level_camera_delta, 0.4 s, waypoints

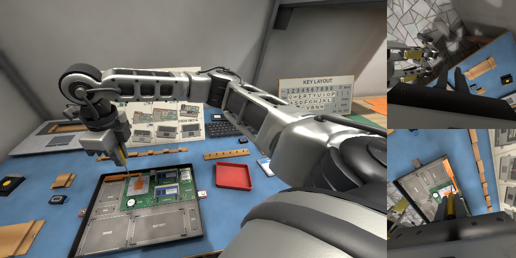R -198 306 250, 0 100 0, 4 0 100, 16. L -381 230 -74, 0 100 0, -75 0 66, 16. Base. Head -39 39. Camera 426, 0 63 78, 100 0 0

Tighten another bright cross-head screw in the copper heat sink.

R500503500500612500484 L500500500 B500500500 E501500
